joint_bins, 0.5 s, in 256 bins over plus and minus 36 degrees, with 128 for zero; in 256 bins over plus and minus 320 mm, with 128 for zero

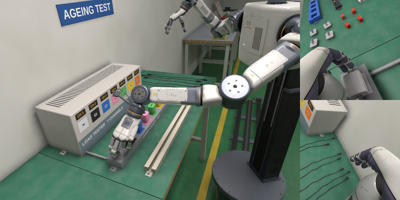R joints -27 67 69 123 83 -97 12, 356 -484 344, 0 0 -100, 100 0 0, 96, tips 15 -12 123, 21 106 124, 4 106 125, -13 107 122, -28 104 102. L joints 62 14 -55 44 16 -70 91, 785 232 71, 22 -14 -97, -56 -83 0, 60, tips 15 -9 125, 24 -84 126, 6 -85 125, -10 -40 66, -22 -40 59. Torso joints 721. Base. Camera 725 856 608, -10 -87 -49, -99 16 -7

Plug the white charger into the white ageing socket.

128 128 128 128 128 128 128 255 128 128 128 128 128 128 128 128 128 128 128 128 128 128 128 139 137 117 147 136 115 104 126 128 126 128 128 130 128 128 130 128 128 128 128 128 128 128 128 128 128 128
